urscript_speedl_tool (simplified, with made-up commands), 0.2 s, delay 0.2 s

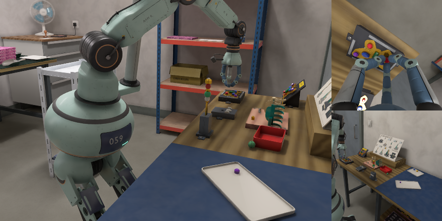R 308 309 1329, -1 100 0, 34 0 94, 10, tips 0 -12 147, 11 6 147, -12 7 147. Base. Camera 1172, 1 32 95, 100 -2 0

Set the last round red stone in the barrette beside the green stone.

speedl(in_tool([-0.001, -0.002, 0.010, 0.00, 0.00, 0.00]), a=5)
rq_move(255)
set_thumb([0.000, 0.000, 0.000])
set_index([0.000, 0.000, 0.000])
set_middle([0.000, 0.000, 0.000])
set_base([0.000, 0.000, 0.00])
